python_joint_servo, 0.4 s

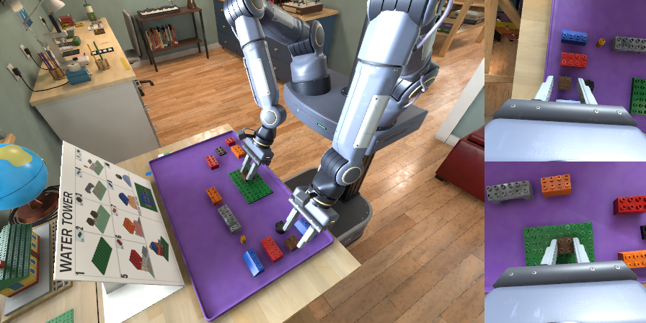R joints -20 69 12 104 72 -42 123, 476 33 42, 48 -1 -88, -1 -100 0, 30. L joints 0 47 -27 115 146 16 18, 490 313 63, 48 1 -87, 3 -100 0, 47. Torso joints 534. Base. Camera 726 533 625, -31 -66 -69, -87 48 -7
right.servo_j([-0.357, 1.201, 0.218, 1.810, 1.265, -0.732, 2.145])
right.gripper.move(0.030)
left.servo_j([0.004, 0.818, -0.478, 2.013, 2.552, 0.282, 0.317])
left.gripper.move(0.047)
torso.move(0.534)
base.move(0.000, 0.000, 0.000)

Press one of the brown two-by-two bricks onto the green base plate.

right.servo_j([-0.353, 1.224, 0.212, 1.799, 1.240, -0.731, 2.163])
right.gripper.move(0.019)
